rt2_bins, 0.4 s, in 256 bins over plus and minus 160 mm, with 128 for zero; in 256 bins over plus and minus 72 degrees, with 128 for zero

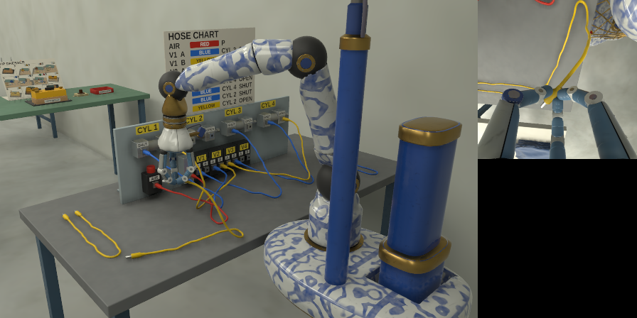R 353 309 213, 3 1 -100, -91 41 -2, 6, tips 0 -17 144, 7 5 141, -7 5 142. Base. Camera -561 889 647, 71 -62 -33, -66 -75 0

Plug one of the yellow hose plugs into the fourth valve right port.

0 120 51 138 128 127 117 255 128 128 128 128 128 128 128 128 128 128 128 128
